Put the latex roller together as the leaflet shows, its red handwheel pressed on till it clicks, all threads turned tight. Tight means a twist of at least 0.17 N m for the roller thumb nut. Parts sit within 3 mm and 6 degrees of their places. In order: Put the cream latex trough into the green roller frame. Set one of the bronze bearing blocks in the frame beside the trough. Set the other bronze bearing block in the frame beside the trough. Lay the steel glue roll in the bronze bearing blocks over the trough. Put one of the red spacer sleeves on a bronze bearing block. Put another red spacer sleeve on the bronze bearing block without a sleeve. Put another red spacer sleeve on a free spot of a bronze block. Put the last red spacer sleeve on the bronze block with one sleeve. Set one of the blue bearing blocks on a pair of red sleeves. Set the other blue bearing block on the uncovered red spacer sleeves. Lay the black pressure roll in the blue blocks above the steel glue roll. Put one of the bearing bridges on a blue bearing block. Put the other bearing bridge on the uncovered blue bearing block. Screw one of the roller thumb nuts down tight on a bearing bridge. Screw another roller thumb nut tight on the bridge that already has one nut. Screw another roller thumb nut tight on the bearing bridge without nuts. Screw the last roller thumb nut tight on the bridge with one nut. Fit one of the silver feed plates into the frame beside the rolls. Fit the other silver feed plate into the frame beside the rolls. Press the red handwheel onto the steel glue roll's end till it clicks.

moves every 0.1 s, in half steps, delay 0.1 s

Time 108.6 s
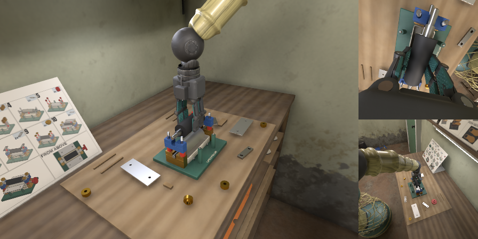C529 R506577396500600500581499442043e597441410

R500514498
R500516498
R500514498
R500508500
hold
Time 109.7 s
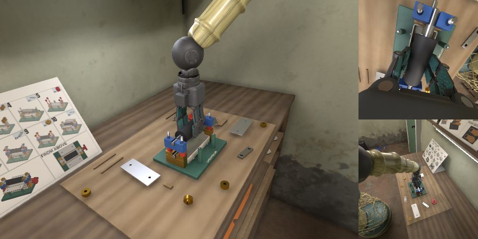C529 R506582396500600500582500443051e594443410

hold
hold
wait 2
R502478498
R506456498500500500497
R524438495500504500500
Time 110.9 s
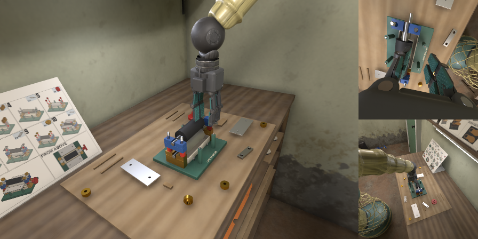C529 R524573394499600500577500436042e611431409

R601536486500514498500
R595542488500512498500
R578560491500510498500
R556572494500508500500
R530566495e456518496
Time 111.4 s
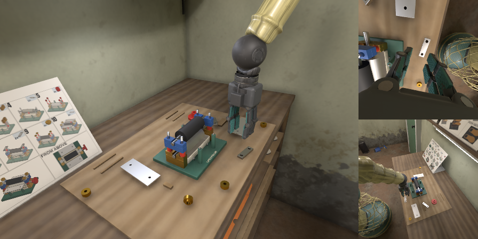C529 R548586392500600500569500428038e611428405

R510548496500500498497e462520502
R504528500e472514499
R502514500500500500500
R500504498
hold
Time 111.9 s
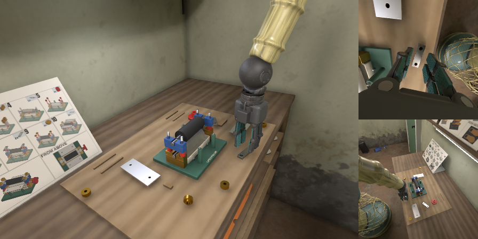C529 R551596392500600500568500427035e605431405

hold
hold
hold
R498520500
R498536500
R498534500
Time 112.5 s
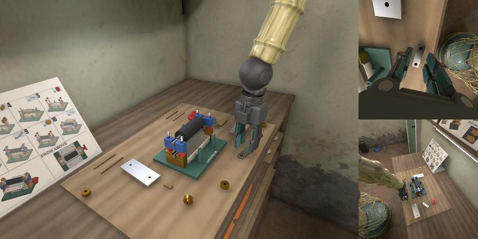C529 R551599392500600500568500427035e601433405

R498518498
R502506498
hold
hold
R498500500500500500474
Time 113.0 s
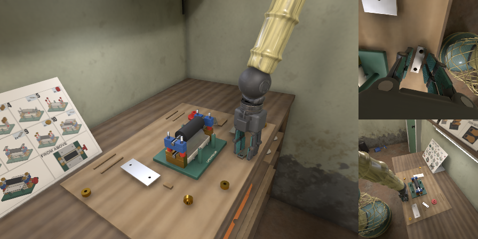C529 R551603392500600500568500427035e598434404

hold
hold
hold
hold
hold
hold
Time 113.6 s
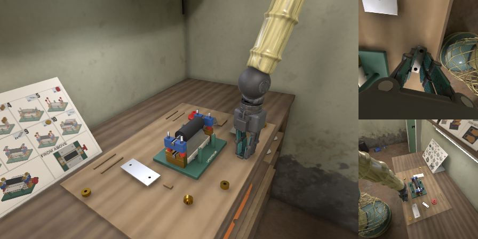C529 R551603392500600500568500427019e598435404

hold
R502500500
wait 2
R500500500
hold
R500496500
R500480500
R500458500
R500430500500502500500
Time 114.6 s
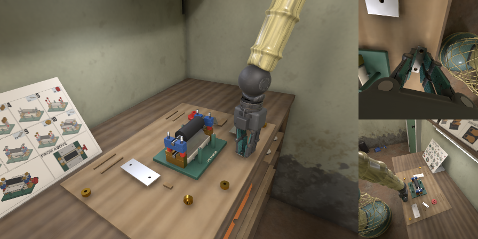C529 R551598392500600500568500427019e603432405

R496412502500506500500e584464510
R482406509500522498500e578466505
R465412522500542498500
R448432534500560500500
R440452539500570500500
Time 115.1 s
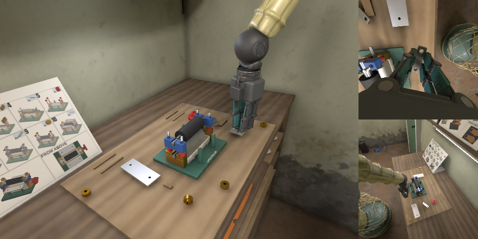C529 R544576397500600500544500410019e618423403

R436462543500576500500
R434466543500576500500
R436468541500576500500e457496468
R438470543502576500500e455498468
R442474541502570500500e453498466
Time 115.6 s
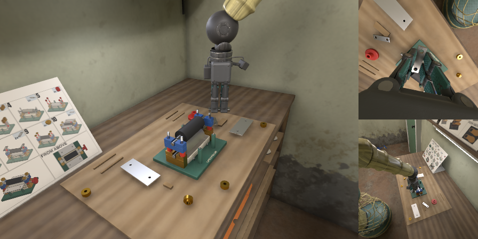C529 R526566408501600500473500404019e608421394

R446482536500562502500
R465504522500542500500
R483522511502522500500
R494524504
R498514500
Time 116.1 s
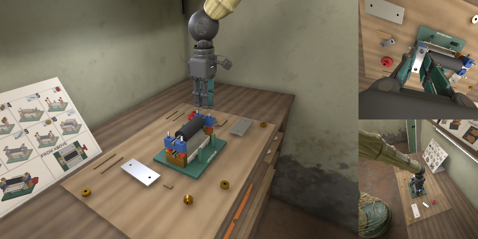C529 R518568414501600500442500418019e598423390

hold
R502502498
hold
hold
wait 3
R500504500
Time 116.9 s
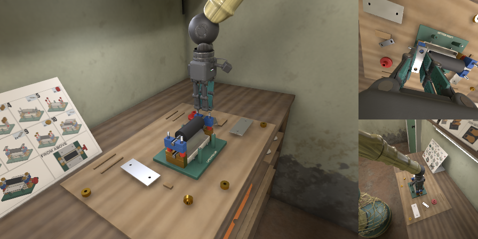C529 R518569414500600500443500418019e597424390

R498512500
R498516500
R500516500
R500522498
R500528498
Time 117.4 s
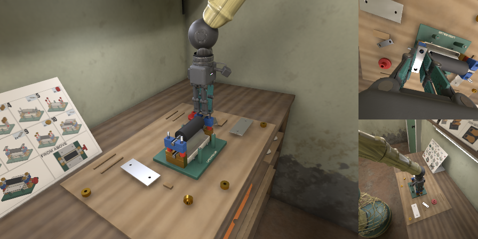C529 R518574414500600500443500418019e595426391

R500522500
R500510500
hold
hold
hold
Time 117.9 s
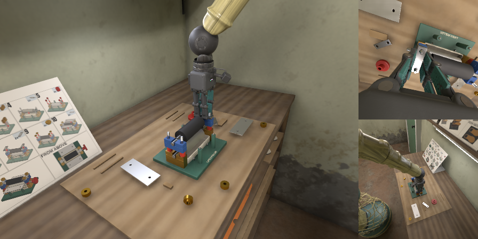C529 R518577414500600500443500418019e593427391

R500500500500502500510
R500500500500502500504
hold
R500500498
hold
hold
